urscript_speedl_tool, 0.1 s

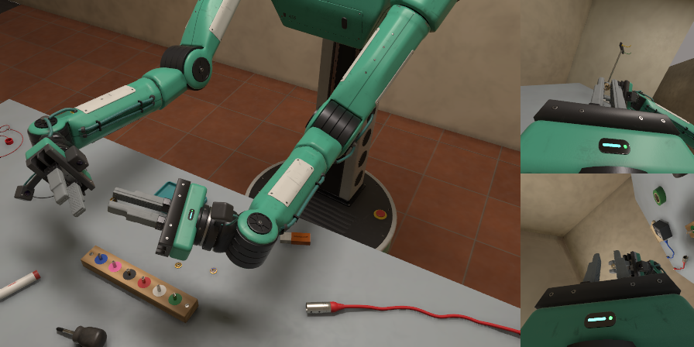R -299 526 506, 46 -11 -88, 42 90 11, 26. L -209 495 478, -94 -33 7, 15 -23 96, 13. Camera 735, 0 68 74, 100 0 0

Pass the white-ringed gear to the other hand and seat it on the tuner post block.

speedl(in_tool([0.078, 0.003, -0.110, 0.00, 0.00, 0.00]), a=5) # right
rq_move(196) # right
speedl(in_tool([0.027, -0.009, -0.135, 0.25, -0.61, 0.09]), a=5) # left
rq_move(255) # left
